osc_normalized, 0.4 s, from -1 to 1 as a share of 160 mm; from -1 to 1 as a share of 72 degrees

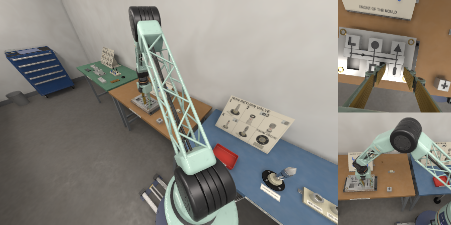R 817 -387 75, 0 0 -100, -100 0 0, 68. Camera 35 149 819, 49 -54 -69, -74 -67 0

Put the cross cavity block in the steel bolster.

[-0.081, 0.014, 0.142, 0.000, 0.000, 0.000, 0.22]
